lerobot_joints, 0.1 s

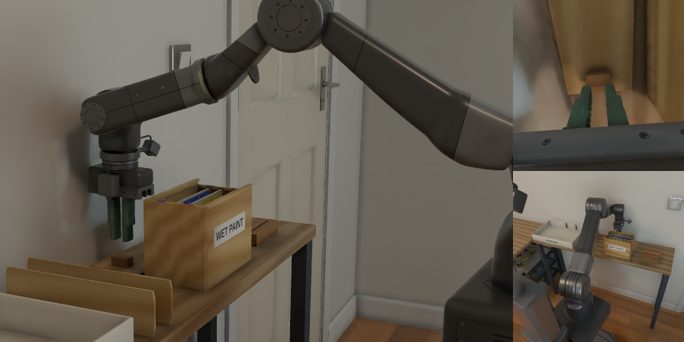R joints -16 68 40 0 71 101, 761 129 65, 0 0 -100, -100 -8 0, 16. Torso joints 467. Camera -145 1172 460, 50 -84 -20, -86 -52 2
{"j1.pos": -15.7, "j2.pos": 68.5, "j3.pos": 40.0, "j4.pos": -0.3, "j5.pos": 71.4, "j6.pos": 101.4, "grip.pos": 15, "t1.pos": 466.7}

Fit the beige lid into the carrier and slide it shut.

{"j1.pos": -15.6, "j2.pos": 68.9, "j3.pos": 39.7, "j4.pos": 0.2, "j5.pos": 71.1, "j6.pos": 101.1, "grip.pos": 47, "t1.pos": 466.6}
